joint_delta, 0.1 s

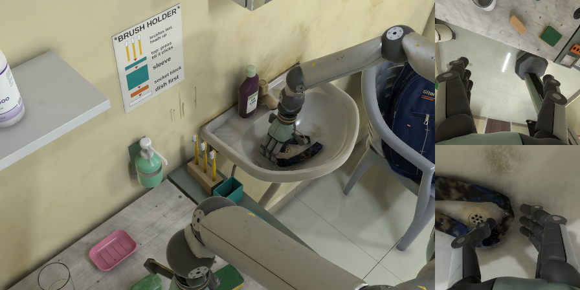R joints 83 34 -117 68 -52 10 52, 612 -266 9, 4 13 -99, 24 96 13, 43, tips 0 -31 145, 23 30 147, 0 29 146, -23 29 147. L joints -18 133 9 109 -62 33 -142, 460 446 338, 0 0 -100, 0 -100 0, 126, tips 0 76 145, 23 -74 147, 0 -74 147, -23 -74 147. Torso joints 858. Base. Camera 233 755 1259, 34 -57 -75, -85 -53 1

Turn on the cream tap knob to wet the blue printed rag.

R493497500493505499498499t500500501i500500500m500500500r500500501 B500500500
